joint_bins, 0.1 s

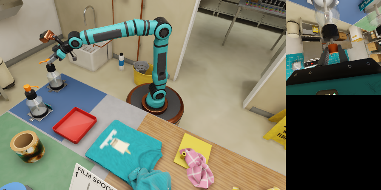R joints 59 2 98 0 26 0, 476 -678 222, 42 -68 -60, 85 52 0, 28. Base. Camera 1221 96 917, -69 -13 -71, -28 96 9

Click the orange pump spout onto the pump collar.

128 129 128 128 128 128 0 128 128 128
